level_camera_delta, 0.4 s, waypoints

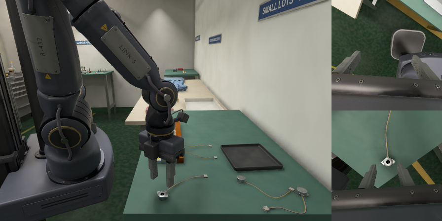R -18 320 444, 0 100 0, 78 0 -62, 44. L -256 75 1059, 0 100 0, 39 0 -92, 110. Base. Camera 1259, -1 29 96, 100 2 0

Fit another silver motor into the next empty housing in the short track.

R500539495499498500500 L500500500 B500500500
